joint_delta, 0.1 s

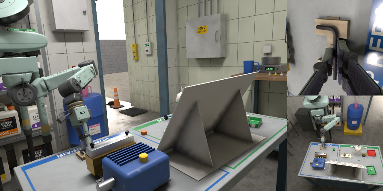R joints -82 104 89 139 103 60 38, 658 36 28, 49 -11 -87, -85 18 -50, 5. Torso joints 589. Base. Camera 1292 -413 361, -60 77 -20, 80 60 -6

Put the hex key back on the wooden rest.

R500499502500502500499515
